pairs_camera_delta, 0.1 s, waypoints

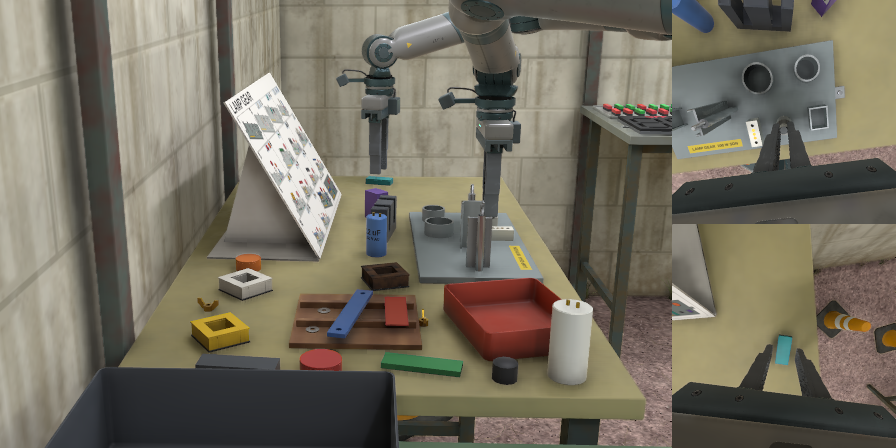R 97 -132 1856, 0 96 29, 31 -27 91, 42. L 280 -28 1475, 1 96 29, 4 -29 96, 14. Base. Camera 454, 0 -96 -29

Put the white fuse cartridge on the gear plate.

R: position x=+1 y=+8 z=+1 rotation rx=-0.2 ry=-0.3 rz=+0.1 | L: position x=-1 y=+0 z=+0 rotation rx=+0.2 ry=-0.4 rz=+0.0 grip=+11 | base forward=+0 left=+0 turn_left=+0.0
